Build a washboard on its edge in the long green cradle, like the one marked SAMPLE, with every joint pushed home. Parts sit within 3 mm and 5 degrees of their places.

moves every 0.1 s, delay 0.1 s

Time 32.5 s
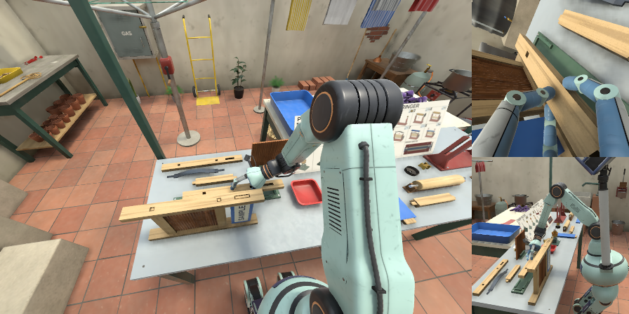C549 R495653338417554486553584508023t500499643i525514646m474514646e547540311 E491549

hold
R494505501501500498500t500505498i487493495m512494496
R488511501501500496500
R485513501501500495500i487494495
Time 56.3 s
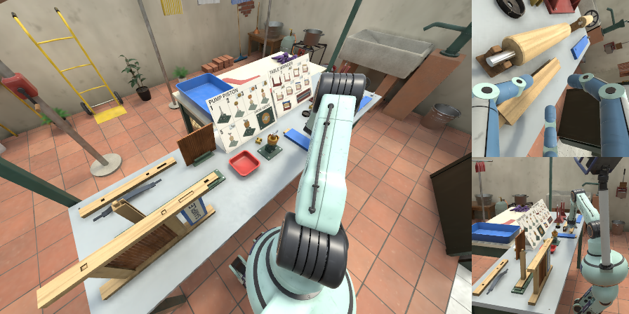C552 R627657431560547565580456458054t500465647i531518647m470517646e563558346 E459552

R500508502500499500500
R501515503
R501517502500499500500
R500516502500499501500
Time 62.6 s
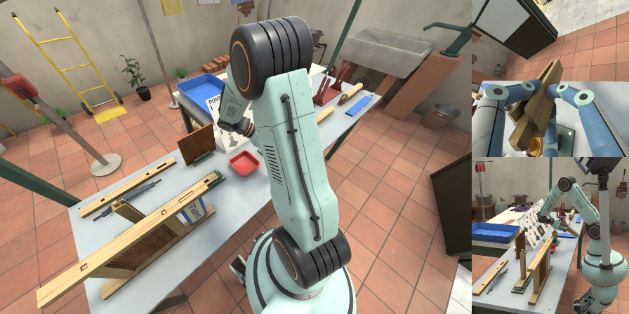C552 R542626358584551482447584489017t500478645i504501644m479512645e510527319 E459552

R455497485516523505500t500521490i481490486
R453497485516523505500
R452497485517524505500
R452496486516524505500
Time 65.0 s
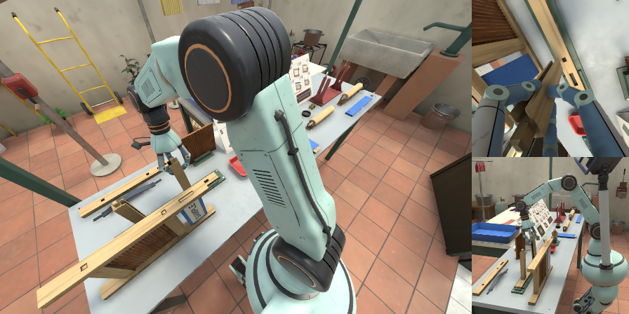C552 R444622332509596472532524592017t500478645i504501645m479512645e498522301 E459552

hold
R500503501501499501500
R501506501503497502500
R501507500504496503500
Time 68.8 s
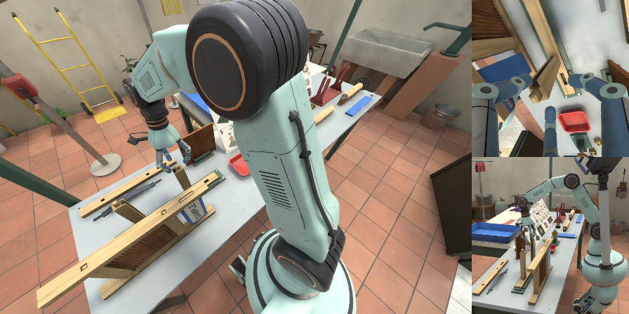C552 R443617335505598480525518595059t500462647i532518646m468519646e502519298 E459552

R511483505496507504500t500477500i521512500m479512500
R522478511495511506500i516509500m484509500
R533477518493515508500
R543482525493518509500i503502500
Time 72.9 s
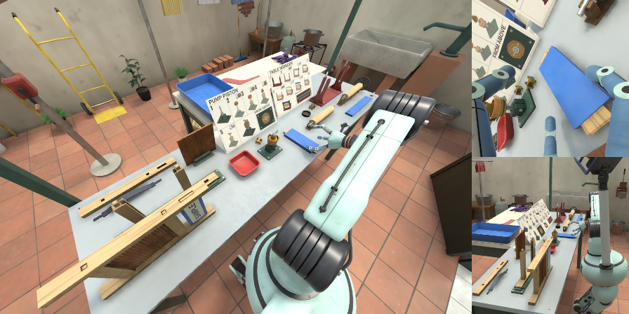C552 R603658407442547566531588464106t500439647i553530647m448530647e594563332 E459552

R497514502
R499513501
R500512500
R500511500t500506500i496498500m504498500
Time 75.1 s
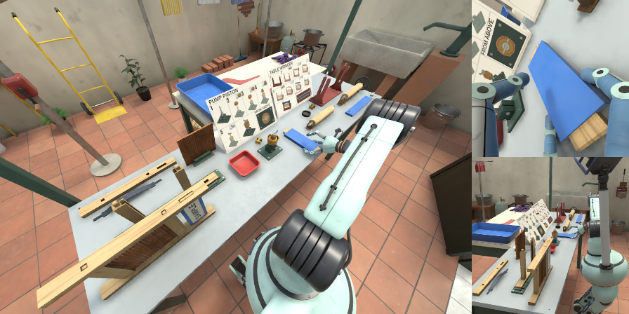C552 R602666408442546567531589465083t500461647i547527647m452527647e596569334 E459552

Rt500505500
Rt500505500
Rt500506500
Rt500505500
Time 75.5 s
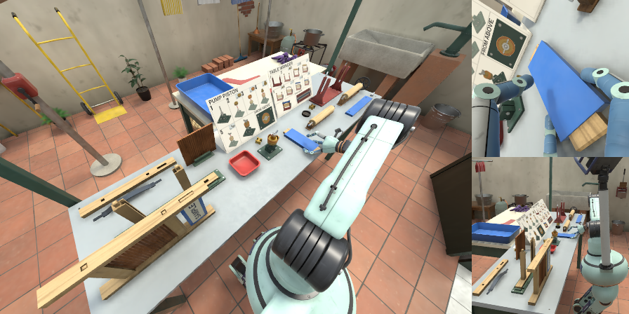C552 R602666408442546567531589465078t500467647i547527647m452527647e596569334 E459552

Rt500506500
Rt500505500
Rt500505500
Rt500505500
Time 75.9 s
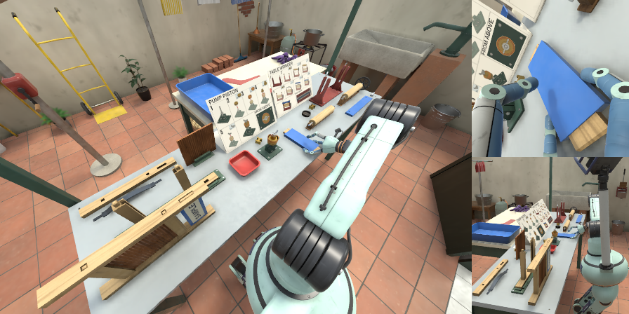C552 R602666408442546567531589465074t500474647i547527647m452527647e596569334 E459552

Rt500505500
Rt500505500
Rt500505500
Rt500505500
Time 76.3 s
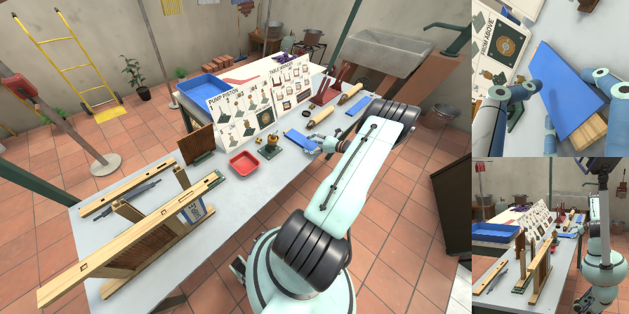C552 R602666408442546567531589465070t500480647i547527647m452527647e596569334 E459552

Rt500505500
Rt500505500
Rt500505500
Rt500505500
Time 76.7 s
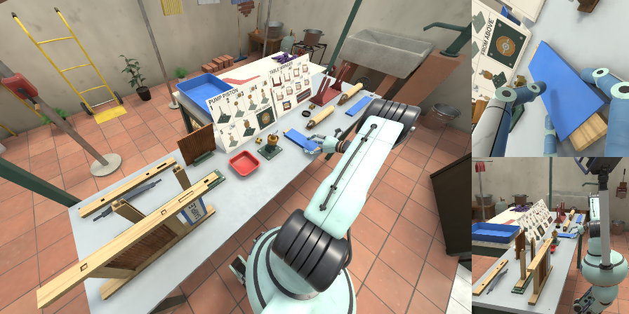C552 R602666408442546567531589465066t500486647i547527647m452527647e596569334 E459552

Rt500505500
Rt500505500
Rt500505500
Rt500501499i498499500m502499500
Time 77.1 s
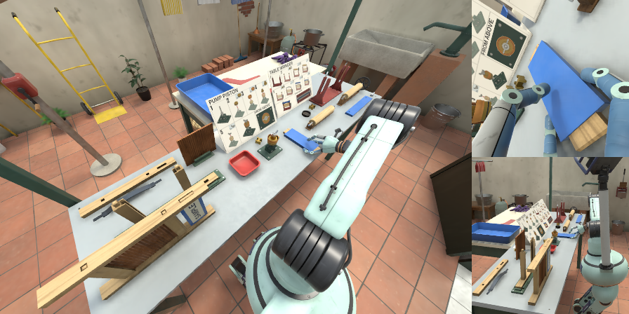C552 R602666408442546567531589465062t500492647i547527647m452527647e596569334 E459552

Rt500505496i490494499m510494499
Rt500512492i479488497m521488497
Rt500518488i469483493m531483493
Ri469485493m531485493
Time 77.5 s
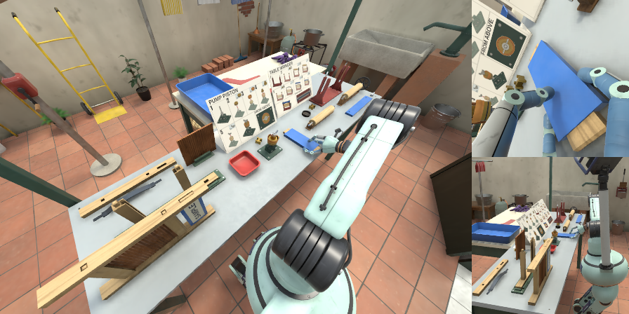C552 R602667408442546567531589465053t500505639i545520646m455520646e596569334 E459552

Rt500507496
Rt500501500m531491493
Rt500501499
Rt500503497
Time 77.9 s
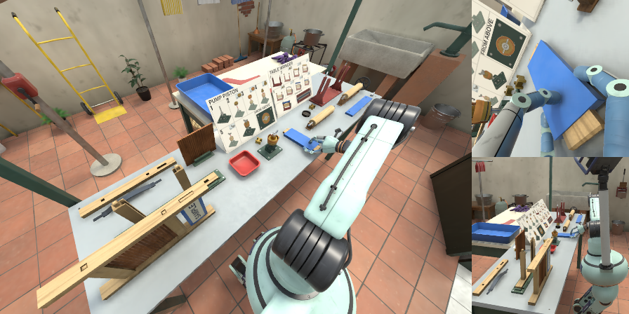C552 R602667408442547567531588465053t500507638i545517646m455518646e596569334 E459552

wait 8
Rt500504497
hold
hold
hold
hold
hold
R500497500
R500493499
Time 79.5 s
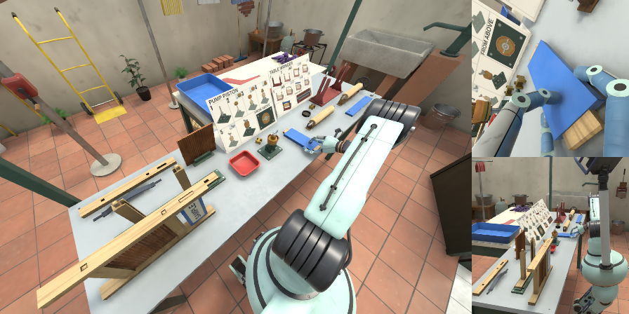C552 R602666408442547567531589465053t500507638i545518646m455518646e596569334 E459552

R500488499502500502500
R501483499505500504500t500505496
R500475499508499506500
R497468499509497505500
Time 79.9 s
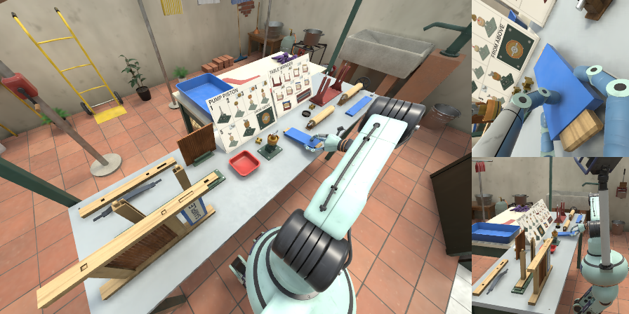C552 R602658407439539569526592471053t500508637i545518646m455518646e596566332 E459552

R487462503510494500500
R476458507510490494500
R468454510510487489500
R464452510511485487500
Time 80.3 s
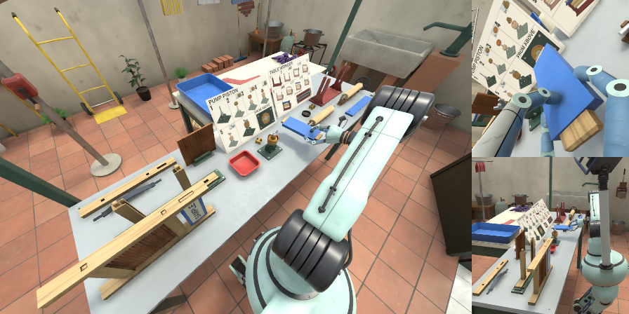C552 R593640410433534566536592488053t500508637i545518646m455518646e589555331 E459552

R462452508511485486500
R461453505511484486500
R458454501512483485500
R456458497512482484500
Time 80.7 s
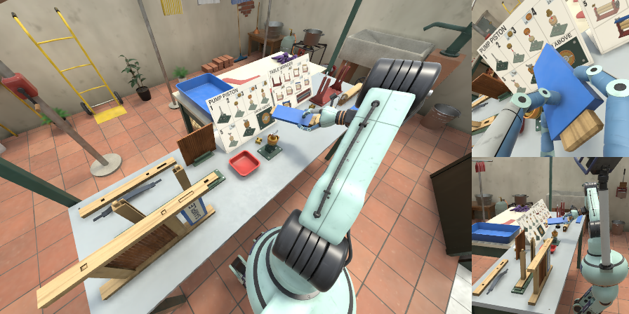C552 R576620412427540555556582514053t500508637i545518646m455518646e575540328 E459552

R454463492511482484500
R453469488510481484500
R454479484508480483500
R456487480507480483500
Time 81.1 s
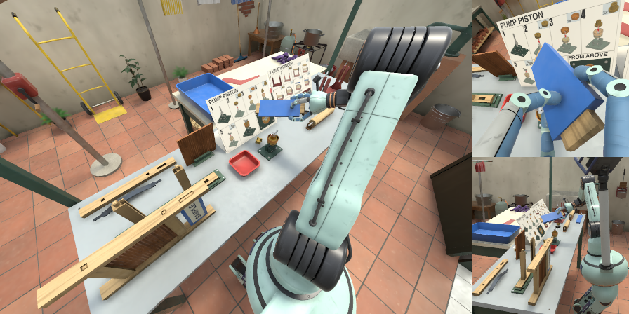C552 R556608406425552541566562543053t500508637i545518646m455518646e560527322 E459552

R456492477507480483500i469492493
R456496475506479483500
R457500474506479483500
R458502474506479483500
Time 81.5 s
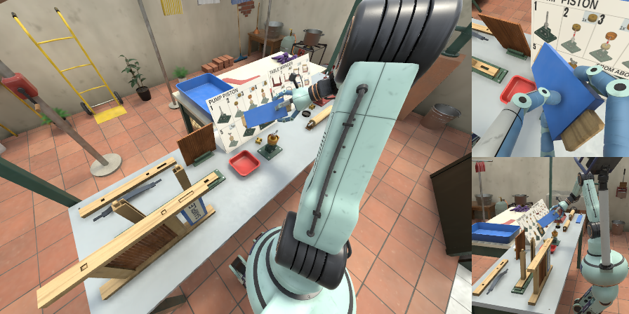C552 R539606397429566526563542565053t500508637i545518646m455518646e550521316 E459552

R458502473506480483500
R457502473507479483500
R457502472507479484500
R458502472507479485500
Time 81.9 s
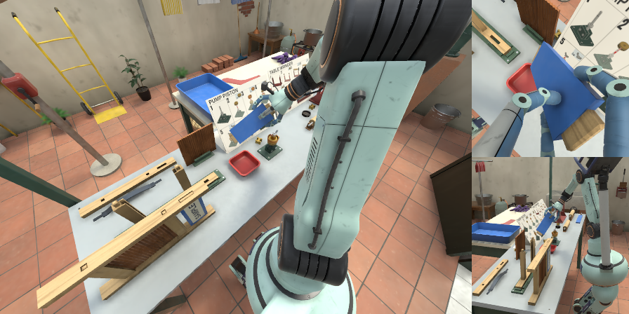C552 R518608383444582513545517588053t500508637i545518646m455518646e535513302 E459552

R458503472508479485500
R458504471509478485500
R460504471509478486500
R461504470509478487500
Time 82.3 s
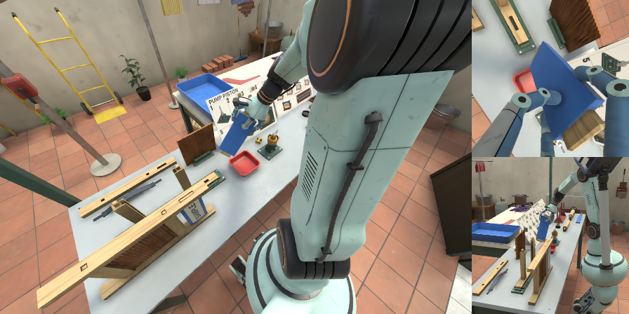C552 R501611370461592509515497599053t500508637i545518646m455518646e528509290 E459552

R462505469509478488500m531492493
R463506469510478489500
R464507469510477490500
R465508468510477490500
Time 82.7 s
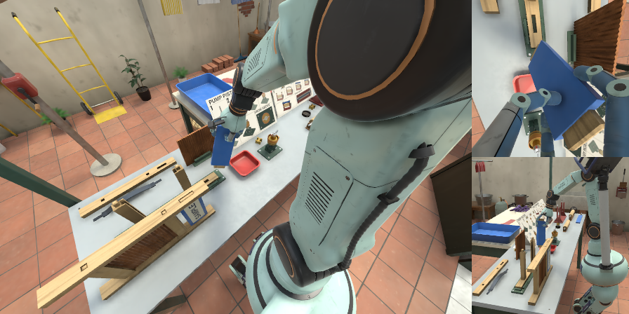C552 R485614357475596512480483596054t500508637i545518646m455518646e528507280 E459552

R466509469510477491500
R469510470509478493500
R474509474507481495500
R479508478506484496500
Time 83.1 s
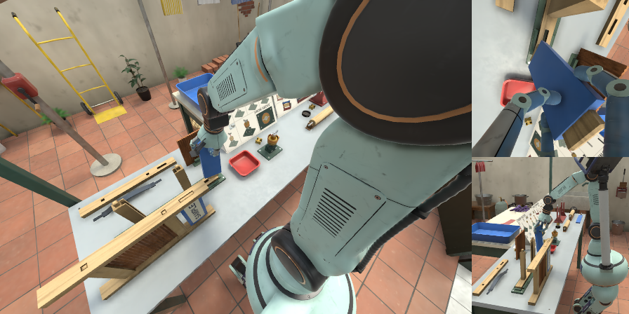C552 R472618344482596519448474581053t500508637i545518646m455518646e528507277 E459552

R485506484504488498500
R491503490502492499500
R496501496501496500500
hold
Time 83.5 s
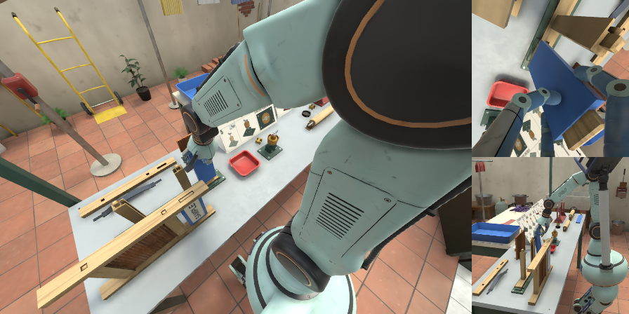C552 R468620339482596521437472573053t500508637i545518646m455518646e528507277 E459552

hold
R499503498502500502500
R498505497504500503500
R497506497504500504500
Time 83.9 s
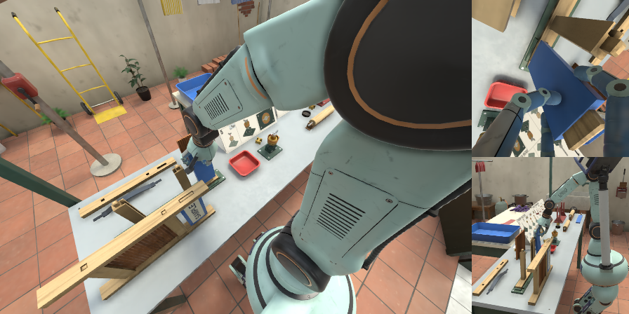C552 R467621339479595523437469571053t500508637i545518646m455518646e528507277 E459552

R497506497504500504500
R497506497505500504500
R497506496505500504500
R497506497503500503500
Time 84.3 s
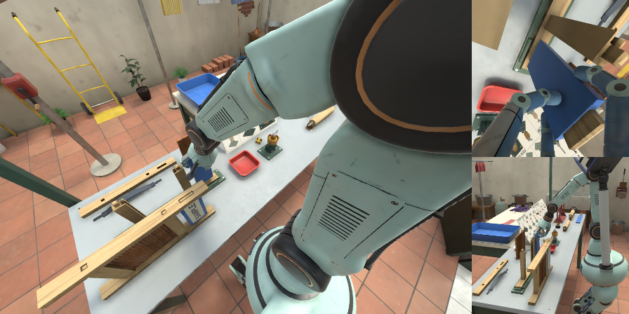C552 R466624338474592530440460569054t500508637i545518646m455518646e529507276 E459552

R498506498501500502500
R500506499
R500506500
R500507500
